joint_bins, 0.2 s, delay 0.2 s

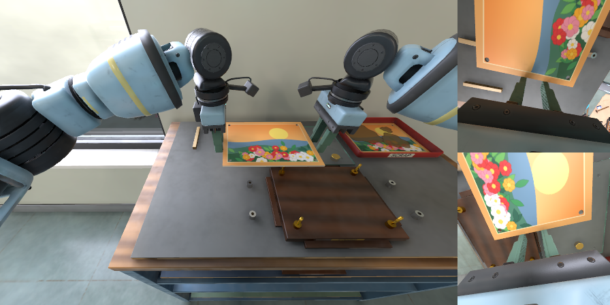R joints 127 44 -80 94 97 -99 -39, 549 -236 116, 1 7 -100, 100 0 1, 30. L joints 126 14 -79 80 93 -100 -22, 550 25 117, 0 -6 -100, -100 0 0, 30. Torso joints 337. Base. Head 0 44. Camera 219 0 401, 72 0 -69, 0 -100 0

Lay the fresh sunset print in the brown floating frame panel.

125 155 133 148 132 125 122 70 128 113 129 134 128 129 149 70 128 128 128 128 128 128
